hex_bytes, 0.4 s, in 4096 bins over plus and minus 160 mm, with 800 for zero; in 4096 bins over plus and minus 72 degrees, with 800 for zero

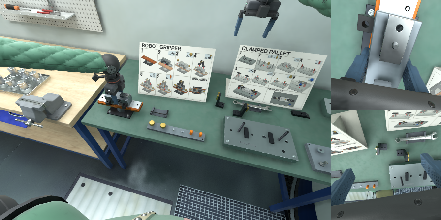R 367 300 683, 0 100 0, 99 0 -15, 110. L -251 593 581, -4 100 1, 27 0 96, 50. Base. Head 8 49. Camera 1547, 0 77 64, 100 0 0

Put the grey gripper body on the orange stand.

7FB7FB7FB8008008000007FD83A7D180A7FC7C2A2D800800800800800
